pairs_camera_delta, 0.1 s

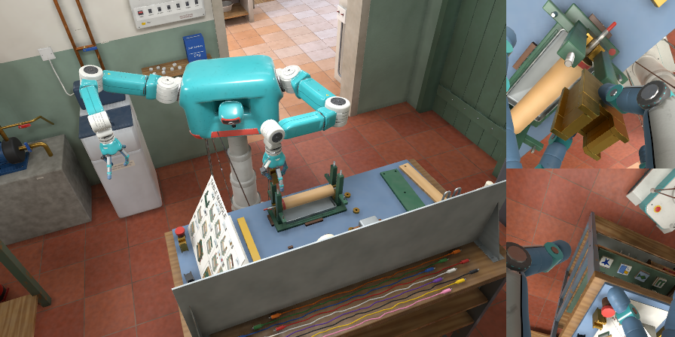R -562 -21 1591, 8 73 68, 99 -2 -10, 46, tips 0 -29 123, 96 0 109, 0 30 123, -96 0 109. L 84 30 1476, 8 74 67, -95 26 -18, 22, tips 0 17 122, 75 0 122, 0 -19 122, -75 0 122. Base. Camera 1292, -8 -73 -67

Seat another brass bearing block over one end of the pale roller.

R: position x=+0 y=+0 z=+0 grip=+1 index index_x=+1 index_y=+0 index_z=+0 middle middle_x=+0 middle_y=+0 middle_z=-1 ring ring_x=-1 ring_y=+0 ring_z=+0 | L: position x=+0 y=+0 z=+0 rotation rx=+0.1 ry=-0.1 rz=-0.3 grip=-15 thumb thumb_x=+0 thumb_y=-29 thumb_z=-21 index index_x=+1 index_y=+0 index_z=+0 middle middle_x=+0 middle_y=+39 middle_z=-33 ring ring_x=+0 ring_y=+0 ring_z=+0 | base forward=+0 left=+0 turn_left=+0.0
